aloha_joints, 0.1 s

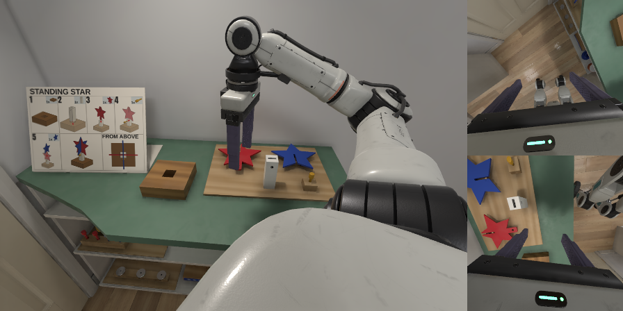R joints -18 86 44 113 97 -115 13, 319 -466 191, 0 0 -100, -17 99 0, 90. L joints 116 11 -85 77 114 -105 70, 440 18 293, 0 0 -100, 0 -100 0, 128. Torso joints 344. Base. Head -60 35. Camera 114 -76 491, 41 -71 -57, -86 -50 0
[2.033, 0.198, -1.487, 1.348, 1.987, -1.828, 1.226, 1.00, -0.316, 1.508, 0.773, 1.971, 1.698, -2.012, 0.223, 0.70, 0.344, 0.000, 0.000, 0.000, -1.045, 0.610]

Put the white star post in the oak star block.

[2.051, 0.200, -1.506, 1.342, 2.005, -1.821, 1.215, 1.00, -0.603, 1.501, 1.055, 1.966, 1.695, -2.005, 0.187, 0.70, 0.343, 0.000, 0.000, 0.000, -1.042, 0.611]
